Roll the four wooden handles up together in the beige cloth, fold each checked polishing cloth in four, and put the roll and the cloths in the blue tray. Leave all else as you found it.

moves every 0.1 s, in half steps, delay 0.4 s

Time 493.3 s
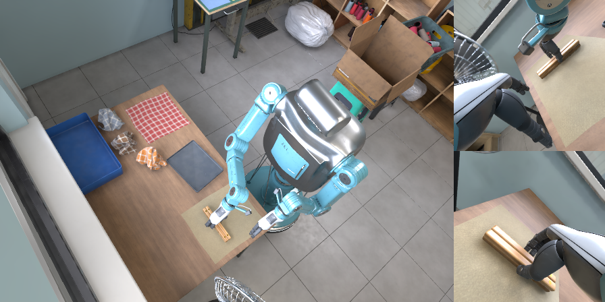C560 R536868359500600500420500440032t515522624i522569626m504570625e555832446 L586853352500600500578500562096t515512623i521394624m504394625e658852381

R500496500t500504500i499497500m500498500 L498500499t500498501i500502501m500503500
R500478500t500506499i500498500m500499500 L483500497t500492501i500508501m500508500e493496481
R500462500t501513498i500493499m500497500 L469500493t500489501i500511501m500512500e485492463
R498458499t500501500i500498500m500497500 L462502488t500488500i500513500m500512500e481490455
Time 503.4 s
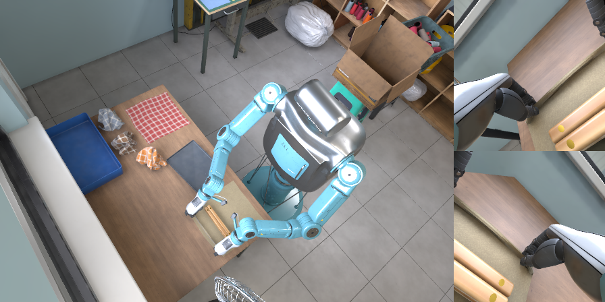C560 R509871370496600497421495440000t516541626i521553626m504548625e546832458 L541871328496600497579505561000t516461625i521449626m508453625e635834350

R509488508489500514500 L509488508489500514500
R511490509488500516500 L511488509488500516500
R513488510488500516500 L513488510488500516500
R514486511488500516500 L514488511488500516500
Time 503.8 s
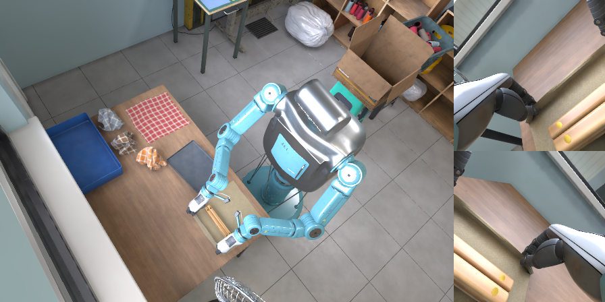C560 R510869371487599490422483440000t516541626i521553626m504548625e547835463 L542869329487599489578517560000t516461625i521449626m508453625e641837351

R513488513488500516500 L514488511488500516500
R516492512487500518500 L516490512487500518500
R516494512488500516500 L516494512488500516500
R516498512489500514500 L516498512489500514500
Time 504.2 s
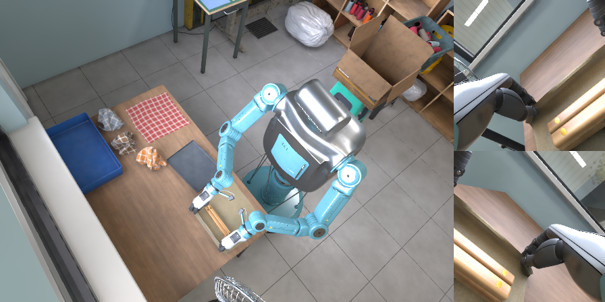C560 R512866373476595481424469442000t516540626i521553626m504548625e550839469 L544866331476595481575531558000t516461625i521449626m508453625e648840353

R513500513489500514500 L514500511489500514500
R514502511491500515500 L514502511489500514500
R514502511492500514500 L515500509490500513500
R513500510491500511500e509506520 L514500508491500511500
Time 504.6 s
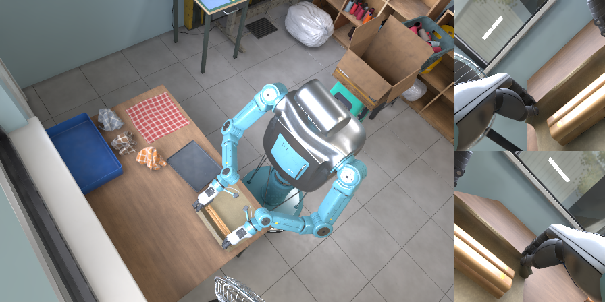C560 R515863375464589473429455446000t516540626i521553626m504547625e554842475 L547863333464589472571545554000t516461625i521449626m508453625e655844356

R511502509492500509500 L511502509492500509500
R510502511492500509500 L511502509492500509500e520506510
R511502509495500509500 L511502509494500510500
R509500508495500509500 L511502509495500509500
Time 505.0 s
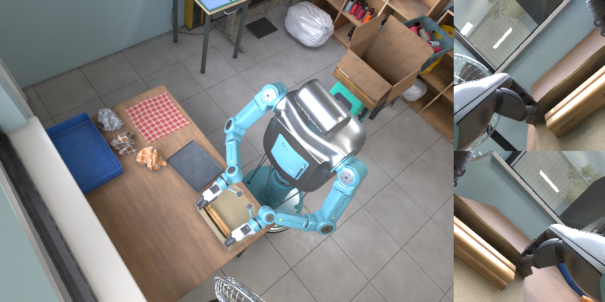C560 R517863377456583466434444449000t516540626i521553626m504547625e557845480 L550863335456583466566556550000t516461625i521449626m508453625e661846360

R507500504 L506500506
hold
R500500500
hold
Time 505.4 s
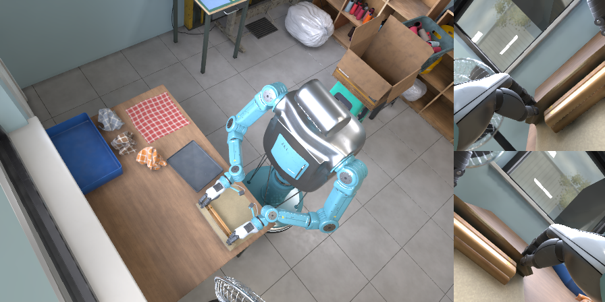C560 R519863379450578462438438452000t516540626i521553626m504547625e559846483 L552863337450578462562563547000t516461625i521449626m508453625e665847363

hold
hold
hold
hold
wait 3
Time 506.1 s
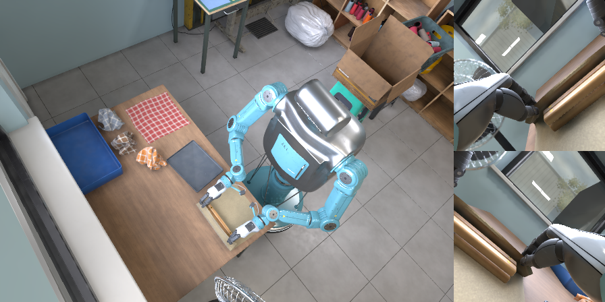C560 R520863379449577461439436453000t516540626i521553626m504547625e560846483 L552863337449577461561564547000t516461625i521449626m508453625e665848363

hold
hold
hold
hold
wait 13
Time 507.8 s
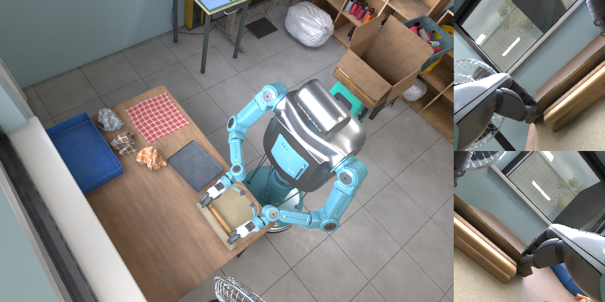C560 R520863379449577461439436453000t516540626i521553626m504547625e560846483 L552863337449577461561564547000t516461625i521449626m508453625e665848363

hold
hold
hold
hold
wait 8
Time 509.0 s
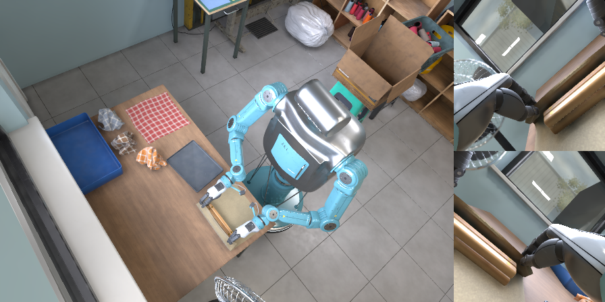C560 R520863379449577461439436453000t516540626i521553626m504547625e560846483 L552863337449577461561564547000t516461625i521449626m508453625e665848363

hold
hold
hold
hold
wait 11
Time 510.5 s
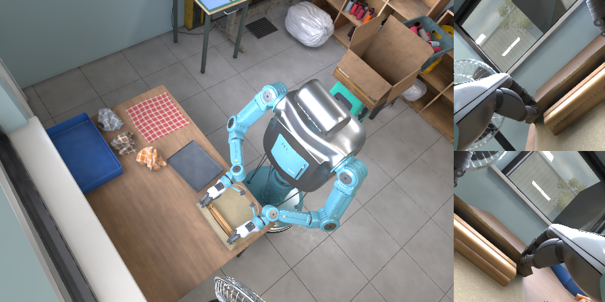C560 R520863379449577461439436453000t516540626i521553626m504547625e560846483 L552863337449577461561564547000t516461625i521449626m508453625e665848363

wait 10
R502500501 L503498502
R504498505 L507498504
R507496507 L509498505
R507496507 L509496505
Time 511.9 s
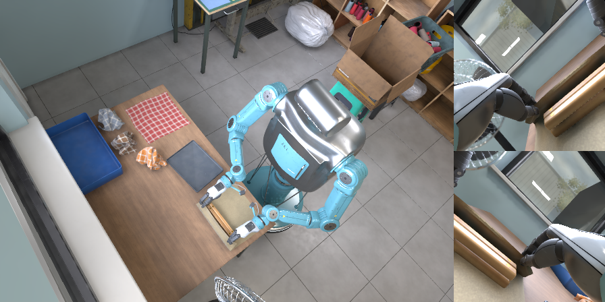C560 R520863379449577461439436453000t516540626i521553626m504547625e560846483 L552863337449577461561564547000t516461625i521449626m508453625e665848363

R506498509 L509496505
R506498509499500502500 L510498506497500501500
R508498510 L512498507
R511500509 L514498508
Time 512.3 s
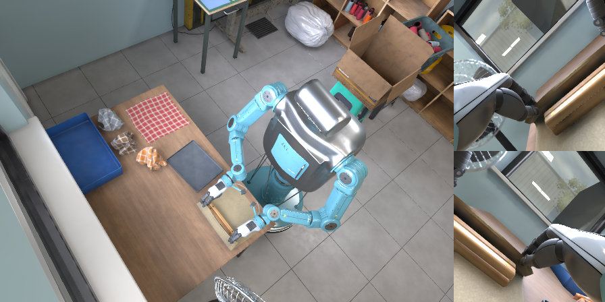C560 R521862380449577461439436453000t516540626i521553626m504547625e560846484 L554862338449577461561564547000t516461625i521449626m508453625e666848363

R513500510497500501500 L514500508499500502500
R513500510 L513502510
R510502511499500502500 L511502509499500502500
R509504508499500502500 L512504507499500502500
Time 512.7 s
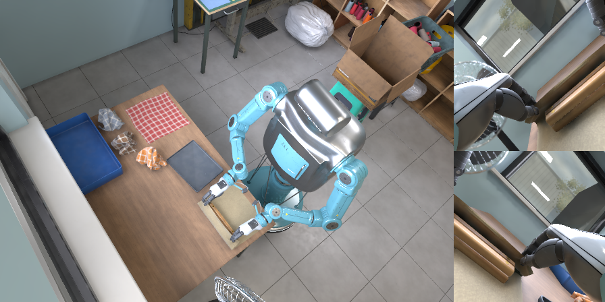C560 R523862382449577461440436453000t516540626i521553626m504547625e561847486 L556862340449576460561564546000t516461625i521449626m508453625e669848364

R509504508499500502500 L510502506
R509502508499500502500 L510502506499500502500
R507502507 L509504505
R506504506499500502500 L507504504499500502500
